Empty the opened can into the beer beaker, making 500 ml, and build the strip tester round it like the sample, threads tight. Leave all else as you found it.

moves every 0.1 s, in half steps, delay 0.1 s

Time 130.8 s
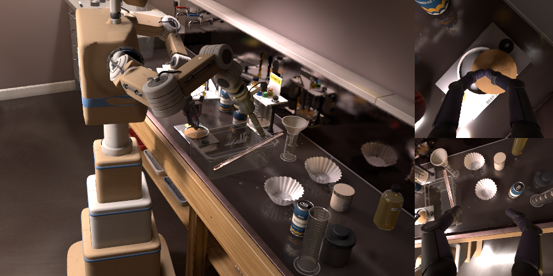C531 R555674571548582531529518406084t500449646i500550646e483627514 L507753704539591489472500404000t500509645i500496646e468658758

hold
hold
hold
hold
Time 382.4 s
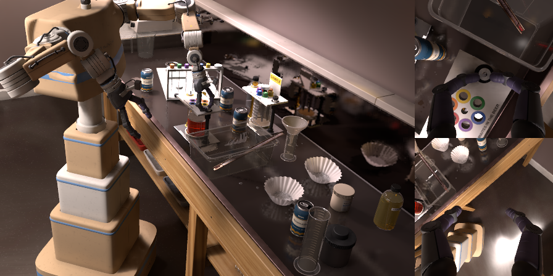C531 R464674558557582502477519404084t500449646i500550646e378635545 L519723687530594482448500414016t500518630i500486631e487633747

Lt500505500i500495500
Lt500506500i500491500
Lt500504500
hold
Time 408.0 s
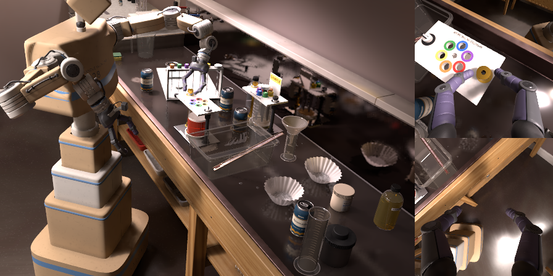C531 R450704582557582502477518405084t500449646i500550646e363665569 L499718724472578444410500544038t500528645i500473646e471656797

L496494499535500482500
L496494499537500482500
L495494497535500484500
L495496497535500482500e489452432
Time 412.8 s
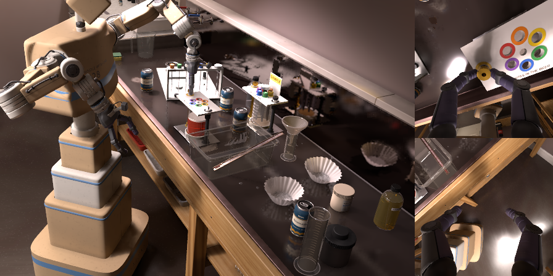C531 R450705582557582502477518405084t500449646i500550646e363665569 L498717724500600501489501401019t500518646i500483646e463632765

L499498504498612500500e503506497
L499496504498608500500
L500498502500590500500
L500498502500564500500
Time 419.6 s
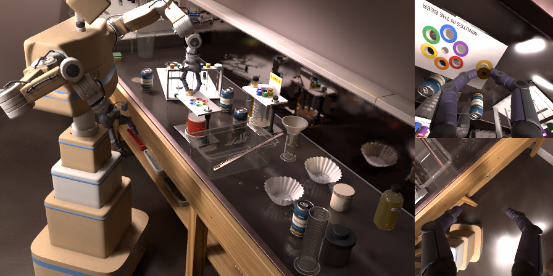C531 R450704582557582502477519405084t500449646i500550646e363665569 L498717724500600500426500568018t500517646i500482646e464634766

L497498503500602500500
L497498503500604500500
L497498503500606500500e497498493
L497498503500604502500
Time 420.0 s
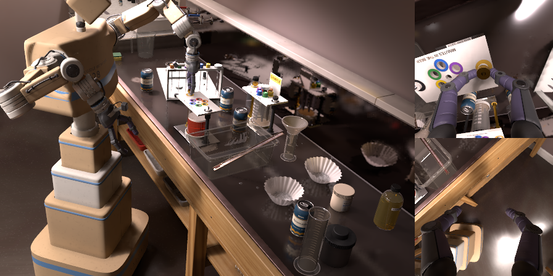C531 R450704582557582502477519405084t500449646i500550646e363665569 L499717724500600501484500599018t500517646i500482646e463632766

L497498503500602502500e501504494
L497496503500604500500e503506497
L497496503500604500500
L497498503500604500500e499502494
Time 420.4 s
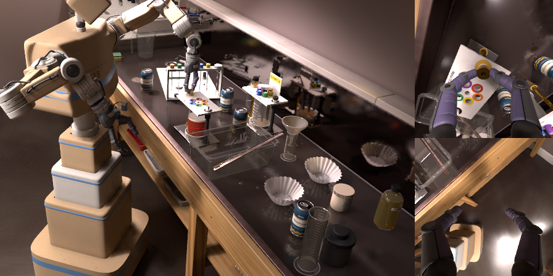C531 R450705582557582502477519405084t500449646i500550646e363665569 L499717724500600500556500583018t500517646i500482646e463632766

L497498503500606500500
L497498503500604500500e501504496
L497496505500604500500e503506497
L497498505500606500500
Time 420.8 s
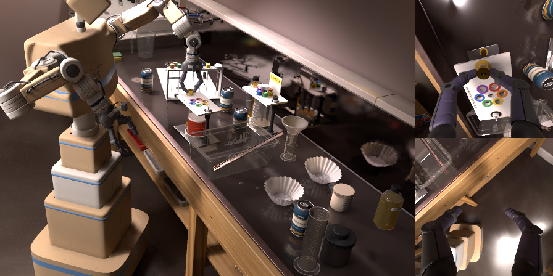C531 R450704582557582502477519405084t500449646i500550646e363665569 L499717724500600500598500521018t500517646i500482646e462632765

L497498505500606500500e501502494
L497496505500604500500e503506495
L499498506500604500500
L499498506500604500500e501502494
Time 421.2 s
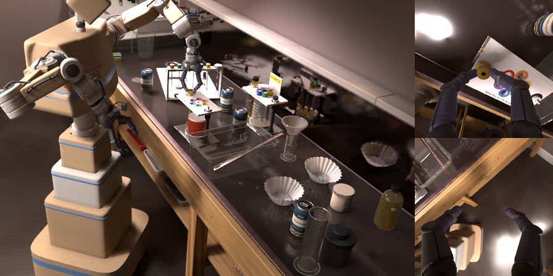C531 R450705582557582502477518405084t500449646i500550646e363665569 L498717724500600500585500447018t500517646i500482646e463632766

L499496506500602500500e505508495
L499498506500604500500
L499498506500606500500e497500493
L499496506500604500500e501504494
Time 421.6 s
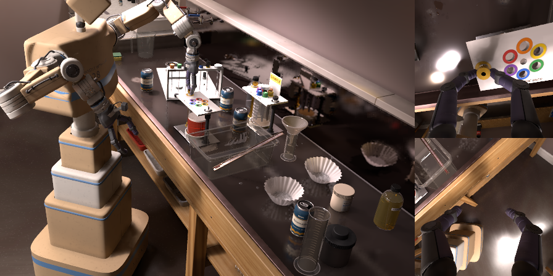C531 R450705582557582502477518405084t500449646i500550646e363665569 L498717724500600500524500403018t500517646i500482646e463632766

L499498506500602500500e503506495
L501498504500602500500
L501498504500604500500e494496490
L499496504500594500500
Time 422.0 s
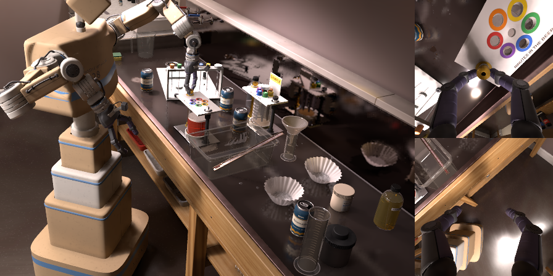C531 R450704582557582502477518405084t500449646i500550646e364665569 L498717724500600500451500413018t500517646i500482646e462632766

L499496504500574500500
L501498504500546500500
L499498504500520498500
L499496504
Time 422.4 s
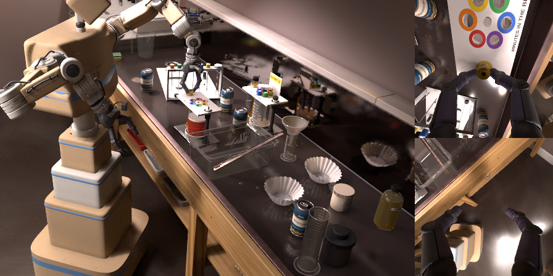C531 R450704582557582502477519405084t500449646i500550646e364665569 L498717724499600501417500444018t500517646i500482646e461630765

L501496504498500500500
hold
hold
Lt500493498i500509497
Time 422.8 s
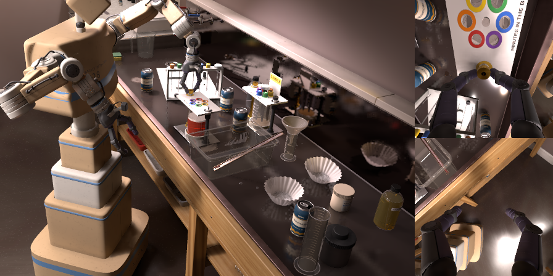C531 R450704582557582502477519405084t500449646i500550646e364665569 L498717724499600500416500445018t500517646i500482646e461630765

Lt500499500i500500501
Lt500502500i500498500
Lt500504500i500496500
Lt500508499i500492499
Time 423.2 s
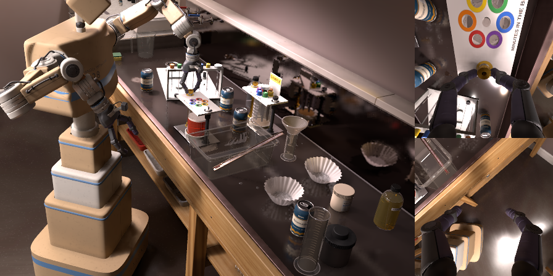C531 R450704582557582502477518405084t500449646i500550646e364665569 L498717724500600500416500445023t500520647i500481647e461630765

Lt500508499i500493500
Lt500505499
Lt500501500
L498498501500488500500
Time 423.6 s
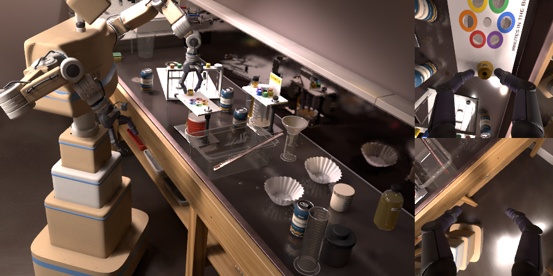C531 R450704582557582502477519405084t500449646i500550646e364665569 L499717724500600500417500445037t500528646i500474646e461630765

L498498501500466500500t500499500
L497498503500442500500
L497498503500418500500
L497498503500402500500
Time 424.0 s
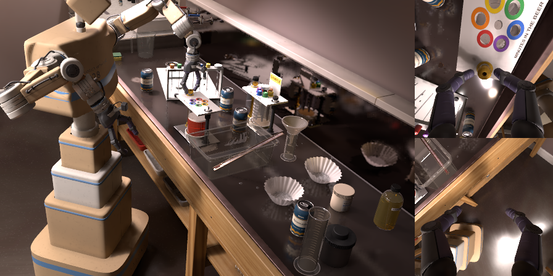C531 R450704582557582502477519405084t500449646i500550646e363665569 L499717724500600500437500422036t500527646i500474646e462631765

L497498503500396500500
L497498503500396500500
L497498503500396498500
L497500503500396500500e506510493
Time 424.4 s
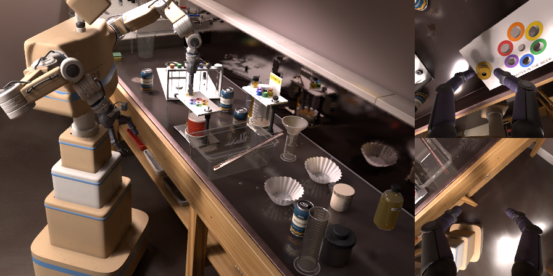C531 R450704582557582502477518405084t500449646i500550646e364665569 L498717724500600500508500400036t500527646i500474646e464634767

L498498501500396500500
L498498501500398500500e500502490
L497498503500396500500e498498491
L497498503500394500500
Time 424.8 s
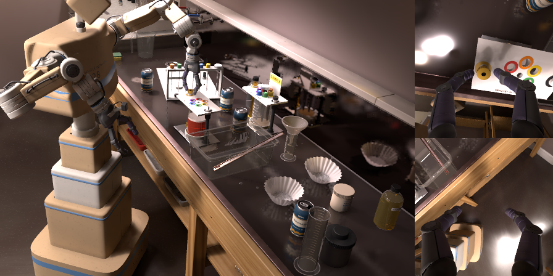C531 R450704582557582502477519405084t500449646i500550646e363665569 L499717724500600500574500433036t500527646i500474646e465636767

L497498503500396500500e501502494
L499498504500396500500e500500492
L497498503500398500500e498498491
L497500503500398500500e497500493
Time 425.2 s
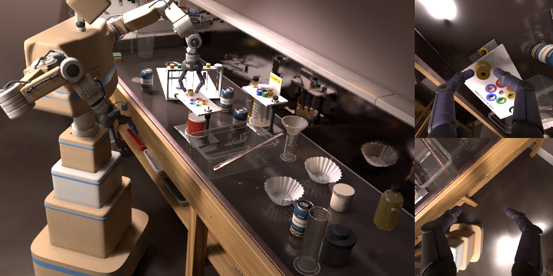C531 R450705582557582502477518405084t500449646i500550646e363665569 L499717724500600500599500513036t500527646i500474646e465635767

L497498503500398500500
L497496503500396500500e501504494
L497498503500396500500e499498494
L497498503500398500500
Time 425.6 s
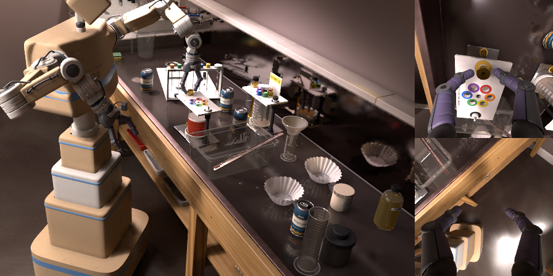C531 R450704582557582502477519405084t500449646i500550646e363665569 L499717724500600500570500571036t500527646i500474646e465636767

L498498501500398500500e499502494
L499498504500396500500e497500493
L497498503500396498500e499502496
L497498503500394500500e501502496
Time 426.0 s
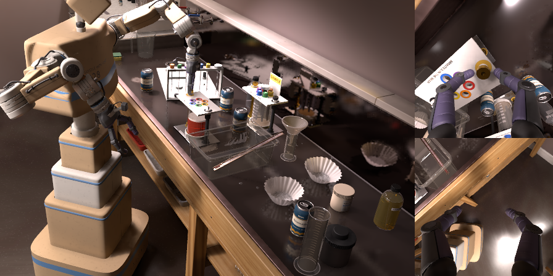C531 R450705582557582502477518405084t500449646i500550646e363665569 L499717724500600500502500600036t500527646i500474646e465635766

L497498503500396500500
L498498501500398500500e499502494
L497498503500398500500e497500495
L499496504500408498500e497498495
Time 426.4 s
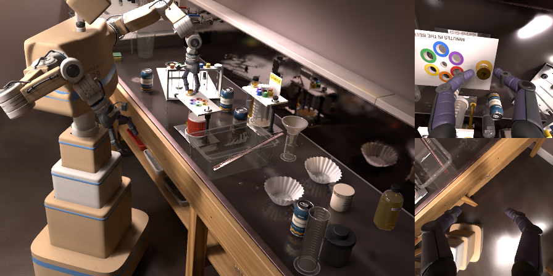C531 R450705582557582502477518405084t500449646i500550646e363665569 L499717724500600501432499574036t500527646i500474646e465636766

L497498503500426498500
L497498503498452500500
L497498503498480500500
hold
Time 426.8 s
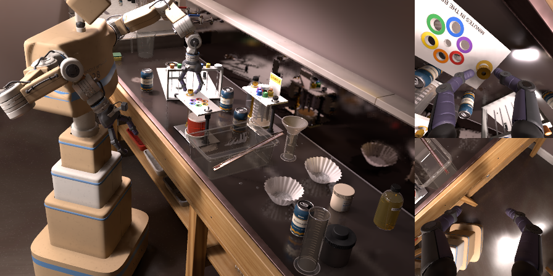C531 R450704582557582502477519405084t500449646i500550646e363665569 L498717724500600500406500535036t500527646i500474646e465636767

L498498501500500500500
hold
hold
Lt500495500i500504500
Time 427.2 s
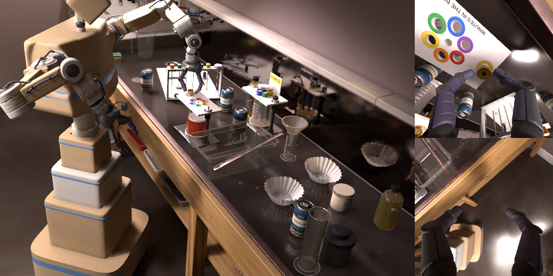C531 R450704582557582502477519405084t500449646i500550646e363665569 L498717724500600500406500535036t500527646i500474646e465636767

hold
Lt500495500i500504500
Lt500495500i500504500
Lt500495500i500504500
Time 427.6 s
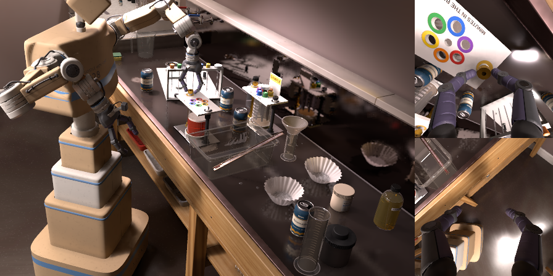C531 R450704582557582502477518405084t500449646i500550646e363665569 L498717724500600500406500535027t500521646i500478646e465636767

Lt500495500i500504500
Lt500501500i500504500
Lt500499500i500501500
Lt500494498i500507498
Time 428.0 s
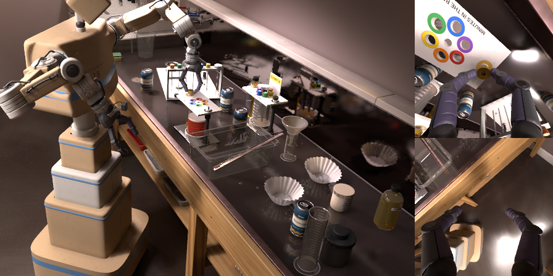C531 R450704582557582502477518405084t500449646i500550646e363665569 L498717724500600500406500535023t500520646i500481647e465636767

Lt500487496i500514495
Lt500485494i500518492
Li500518493
L499498504500512500500t500486495i500519493
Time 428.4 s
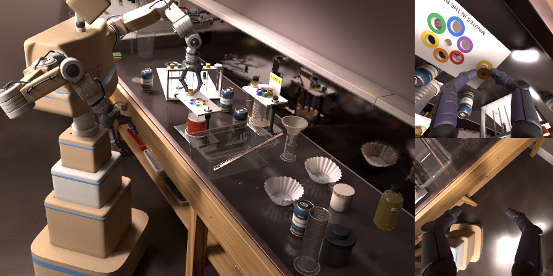C531 R450704582557582502477518405084t500449646i500550646e363665569 L498717724500600500406500535019t500518646i500482646e465636767

L499498504500534500500t500486495
L500498502500560500500
L497498503500584500500i500518493
L497498503500598500500e488482491
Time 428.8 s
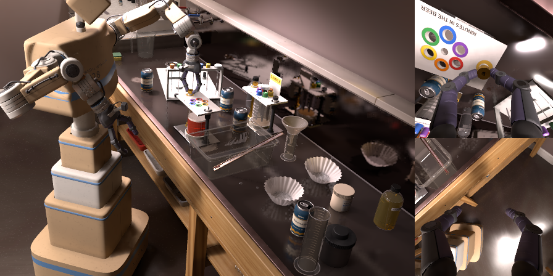C531 R450704582557582502477519405084t500449646i500550646e363665569 L498717724500600500422500562019t500518646i500483646e465636766

L499498504500602500500
L497498503500606500500
L497498503500604500500e501502496
L497498503500604500500
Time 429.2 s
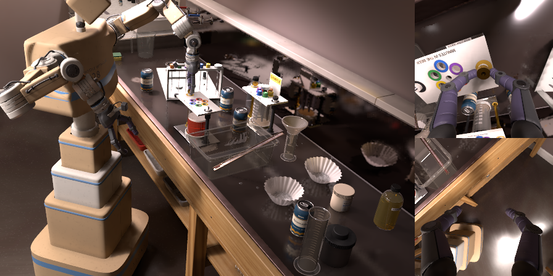C531 R450704582557582502477519405084t500449646i500550646e363665569 L498717724500600501486499599019t500517646i500482646e463632766

L497498503500604502500e501506494
L497498503500604502500e501506494
L497498503500604500500
L497498503500604500500e501502494
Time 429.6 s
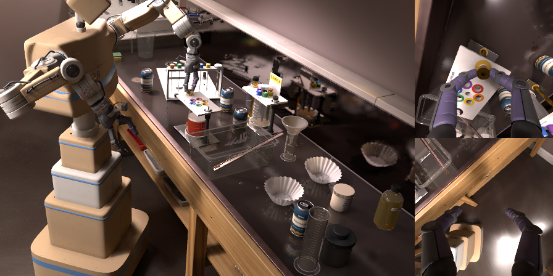C531 R450705582557582502477519405084t500449646i500550646e363665569 L499717724499600500557500582019t500517646i500482646e463632766

L497498503500606500500e505508495
L497498503500604500500
L497498503500604500500e499502494
L497498503500604500500
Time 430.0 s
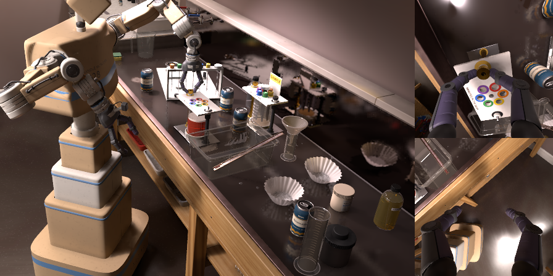C531 R450705582557582502477519405084t500449646i500550646e363665569 L499717724500600500600500509019t500517646i500482646e463632766

L497498505500602500500e501504496
L497498505500604500500e503506497
L499498506500606500500
L499498506500606500500e501502494
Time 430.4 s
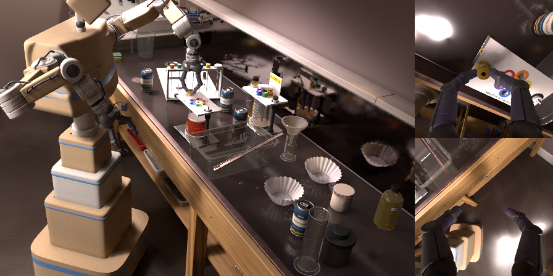C531 R450704582557582502477519405084t500449646i500550646e363665569 L498717724500600500584500446019t500517646i500482646e463632766

L499498506500604500500e503508497
L499498506500602500500
L499498506500602500500e499502494
L499498506500606500500e503504495
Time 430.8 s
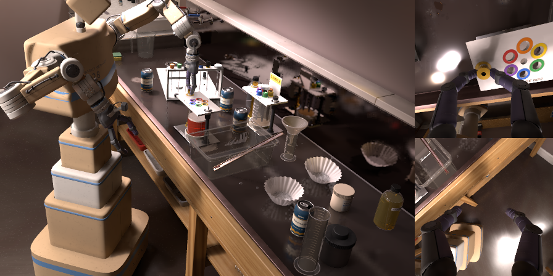C531 R450705582557582502477518405084t500449646i500550646e364665569 L498717724500600500523500403019t500517646i500482646e462632766

L499498506500602500500e503506495
L499498504500604500500
L499498504500604500500
L499498504500592500500
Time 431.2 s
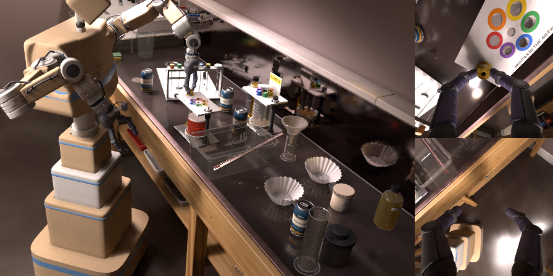C531 R450704582557582502477518405084t500449646i500550646e364665569 L498717724500600500449500414019t500518646i500482646e462632766

L499498504500574500500
L501498504500548500500
L499498504498522500500
hold
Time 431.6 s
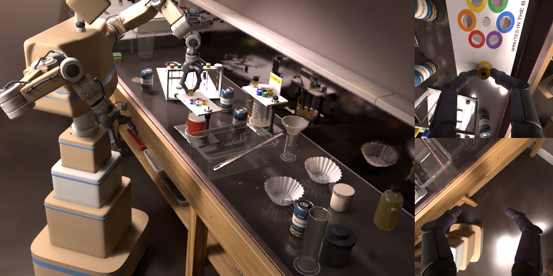C531 R450704582557582502477519405084t500449646i500550646e364665569 L498718724500600501416500446019t500518646i500482646e460629764

hold
Lt500489496i500514495
Lt500496499i500505499
Lt500501500i500499500
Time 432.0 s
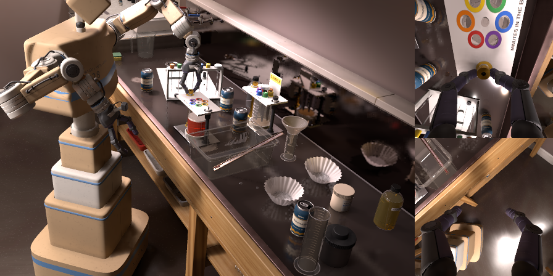C531 R450704582557582502477519405084t500449646i500550646e364665569 L498717724500600500416500446019t500518646i500482646e460629765

L499498504t500503500i500497500
Lt500505500i500495500
Lt500508499i500492500
Lt500507499i500494500
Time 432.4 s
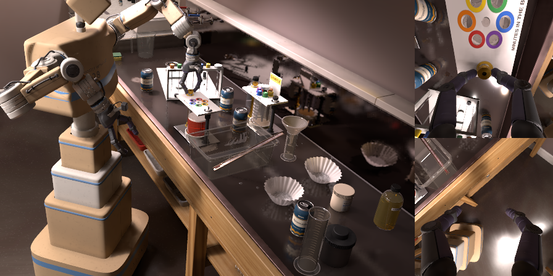C531 R450704582557582502477518405084t500449646i500550646e364665569 L499717724500600500416500446027t500522647i500479647e460629765

Lt500504500
L498498501500496500500t500501500i500499500
L498498501500478500500t500499500
L497498503500456500500
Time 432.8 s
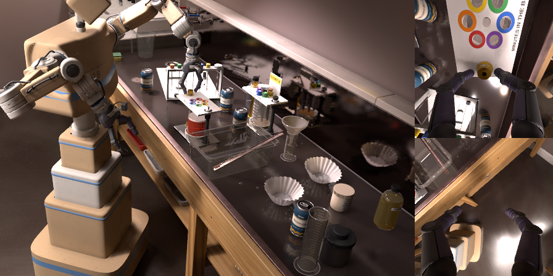C531 R450704582557582502477519405084t500449646i500550646e363665569 L498718724500600500417500444037t500528646i500474647e460629765

L499498504500428500500
L499498504500406500500
L497498503500398500500
L497498503500398500500
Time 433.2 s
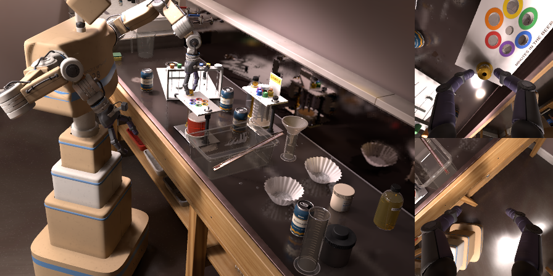C531 R450704582557582502477518405084t500449646i500550646e363665569 L498718724500600500460500409036t500527646i500474647e462632766

L498498501500396500500
L498498501500398498500
L497498503500394500500e508512494
L497498503500394500500e500502492
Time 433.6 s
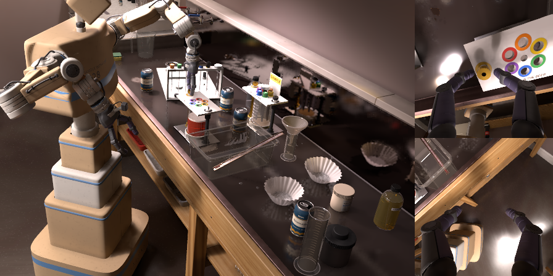C531 R450704582557582502477519405084t500449646i500550646e363665569 L499718724500600500543500410036t500527646i500474647e465636767

L497498503500398500500
L497498503500396500500e502504492
L499498504500396500500e500500492
L497498503500396500500
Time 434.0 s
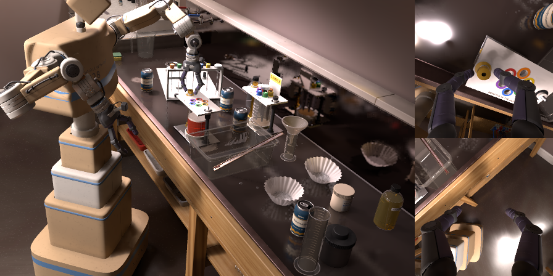C531 R450704582557582502477519405084t500449646i500550646e363665569 L499718724500600500589500455036t500527646i500474647e465636767

L498498501500396500500e500502492
L497498503500396500500
L497496503500396500500e498498491
L497498503500396500500e497498493
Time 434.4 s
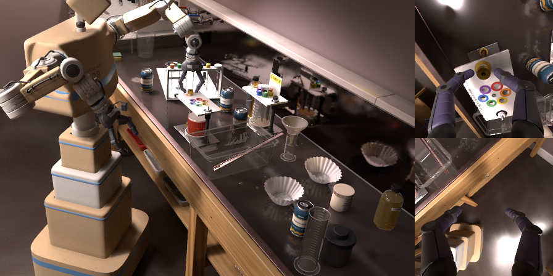C531 R450704582557582502477519405084t500449646i500550646e363665569 L498718724500600500596500529036t500527646i500474647e465636767

L497498503500396500500
L498498501500396500500e500502492
L499498504500398500500
L497498503500398500500e499500494
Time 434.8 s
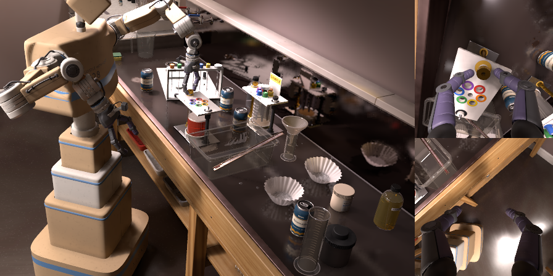C531 R450704582557582502477518405084t500449646i500550646e363665569 L499717724500600500549500587036t500527646i500474647e465636767

L497500503500398500500e497496493
L497498503500396498500
L497498503500396500500e499502494
L499498504500396500500e497500493
